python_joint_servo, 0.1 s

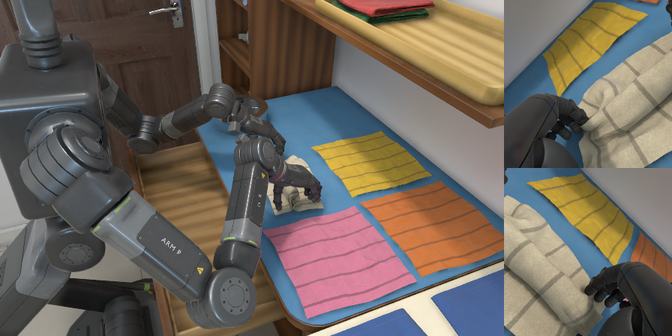R joints 41 29 -50 115 18 -84 47, 485 -95 790, 6 1 -100, 99 15 6, 72, tips 15 3 124, 21 90 125, 4 90 125, -12 90 122, -28 91 109. L joints 27 16 -30 116 9 -89 27, 483 107 789, 5 0 -100, -99 15 -5, 73, tips 15 -3 124, 21 -90 125, 4 -92 125, -13 -91 122, -28 -92 108. Torso joints 236. Base. Camera 150 -773 1470, 25 75 -61, 94 -34 -3
right.servo_j([0.715, 0.510, -0.870, 2.004, 0.318, -1.474, 0.827])
right.gripper.move(0.072)
right.move_thumb(0.015, 0.003, 0.124)
right.move_index(0.021, 0.090, 0.125)
right.move_middle(0.004, 0.090, 0.125)
right.move_ring(-0.012, 0.090, 0.122)
right.move_little(-0.028, 0.091, 0.109)
left.servo_j([0.475, 0.282, -0.523, 2.016, 0.154, -1.559, 0.472])
left.gripper.move(0.073)
left.move_thumb(0.015, -0.003, 0.124)
left.move_index(0.021, -0.090, 0.125)
left.move_middle(0.004, -0.092, 0.125)
left.move_ring(-0.013, -0.091, 0.122)
left.move_little(-0.028, -0.092, 0.108)
torso.move(0.236)
base.move(0.000, 0.000, 0.000)

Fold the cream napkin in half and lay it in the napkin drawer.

right.servo_j([0.697, 0.519, -0.885, 2.039, 0.238, -1.443, 0.862])
right.move_thumb(0.015, 0.004, 0.124)
right.move_middle(0.004, 0.091, 0.125)
right.move_little(-0.029, 0.092, 0.109)
left.servo_j([0.440, 0.298, -0.525, 2.060, 0.107, -1.492, 0.488])
left.gripper.move(0.072)
left.move_thumb(0.015, -0.002, 0.124)
left.move_index(0.021, -0.091, 0.126)
left.move_middle(0.004, -0.091, 0.125)
left.move_ring(-0.013, -0.090, 0.122)
